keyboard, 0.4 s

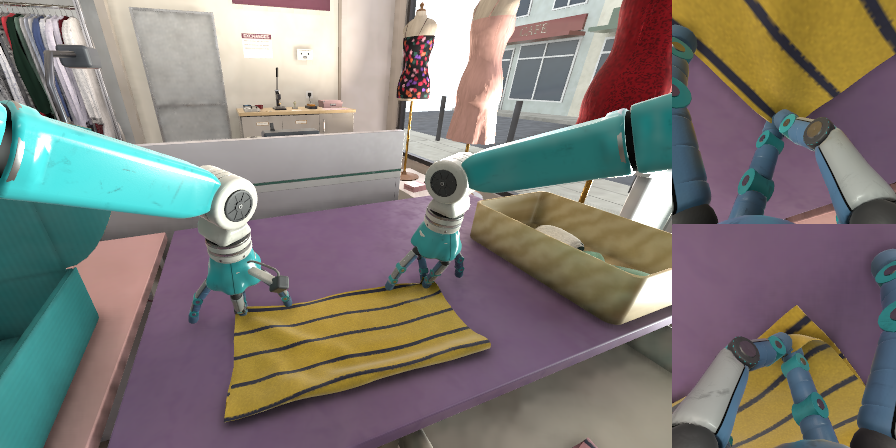R 174 344 460, -4 99 13, 26 13 -96, 0, tips 0 -2 123, 75 0 121, 0 5 127, -75 0 122. L -157 343 375, -5 99 14, 26 14 -95, 0, tips 0 0 123, 75 0 122, 0 -7 128, -75 0 122. Base. Head -12 26. Camera 1167, 0 44 90, 100 0 0

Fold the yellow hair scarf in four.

R> d1 f4 L> d1 f4 s3
